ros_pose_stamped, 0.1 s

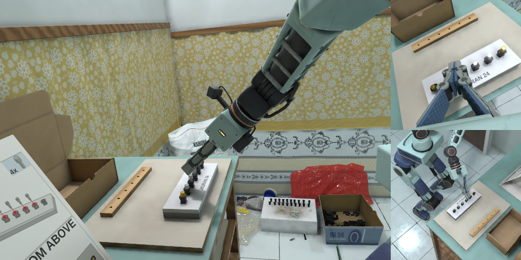R 484 -188 93, 63 -37 -68, -50 -86 0, 0. Base. Camera 456 513 396, 1 -96 -29, -99 2 -11
pose: {position: {x: 0.4836, y: -0.1883, z: 0.0931}, orientation: {x: 0.885, y: -0.239, z: 0.387, w: 0.103}}
gripper: {position: 0.0000}
base: {forward: 0.0000, left: 0.0000, turn_left: 0.000}

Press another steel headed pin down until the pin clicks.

pose: {position: {x: 0.4817, y: -0.1939, z: 0.0812}, orientation: {x: 0.885, y: -0.238, z: 0.387, w: 0.104}}
base: {forward: 0.0001, left: 0.0000, turn_left: 0.000}
